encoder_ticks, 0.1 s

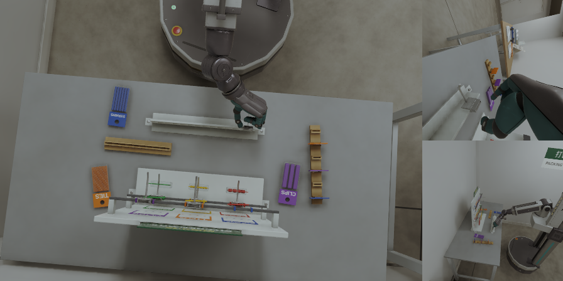R joints -15 66 19 61 -44 -143, 575 258 837, 63 18 -75, -26 97 1, 22, tips 15 19 122, 15 75 123, 6 36 87, -8 31 78, -18 32 70. Torso joints 702. Base. Camera 777 204 2066, -9 -3 -99, -34 94 0
1878,2796,19,2747,1549,423,22,15,19,122,15,75,123,6,36,87,-8,31,78,-18,32,70,702,0,0,2048

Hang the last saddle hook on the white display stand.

1878,2791,21,2750,1550,418,21,15,19,122,15,76,123,6,37,87,-9,31,78,-18,32,70,702,0,0,2048
